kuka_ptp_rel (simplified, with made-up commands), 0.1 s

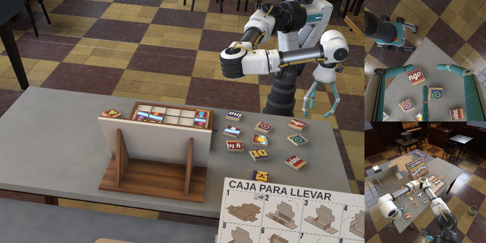R joints 80 54 -66 120 -92 105 -94, 415 -178 77, 0 0 -100, 92 -39 0, 72, tips 0 -42 200, 37 22 199, -37 21 199. Torso joints 284. Base. Camera 1506 -1296 936, -75 37 -54, 41 91 6

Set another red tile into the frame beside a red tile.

PTP_REL {A1 -0.44, A2 0.63, A3 -0.04, A4 0.45, A5 -0.27, A6 -0.30, A7 2.64}
GRIP(72.3)
